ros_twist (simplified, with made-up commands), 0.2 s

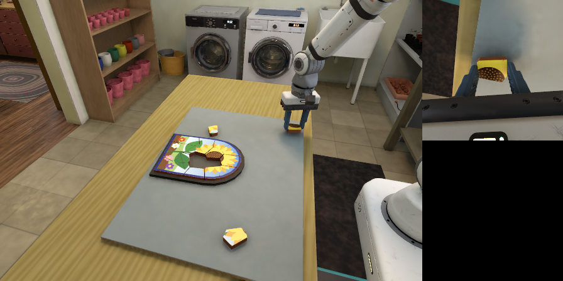R 359 -291 41, 0 0 -100, 94 33 0, 45. Camera 423 511 539, 23 -77 -60, -96 -28 -1

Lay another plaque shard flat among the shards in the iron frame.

twist: {linear: {x: 0.054, y: 0.061, z: 0.062}, angular: {x: -0.01, y: 0.01, z: 0.02}}
gripper: {position: 0.041}
